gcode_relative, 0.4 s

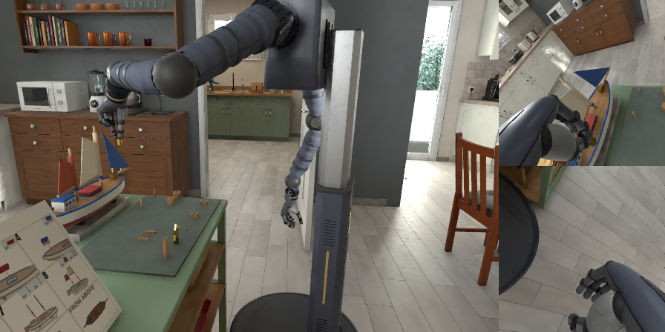R 88 -339 577, -56 -15 -81, 83 -6 -56, 31, tips 15 24 124, 21 70 125, 4 70 125, -12 70 122, -28 73 110. L 543 286 1082, 3 -3 -100, -87 49 -5, 0, tips 15 -43 124, 23 -51 125, 6 -53 125, -10 -43 56, -22 -41 51. Base. Camera -230 1140 1286, 34 -90 -27, -93 -36 1

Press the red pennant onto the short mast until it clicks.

T1 G91 G1 X0.0 Y0.0 Z0.0 A0.0 B0.0 C0.0 S31.1
T2 G91 G1 X90.5 Y24.9 Z8.0 A-1.2 B-1.3 C1.6 S0.0
T2 M100 (index) -0.4 1.1 -0.7
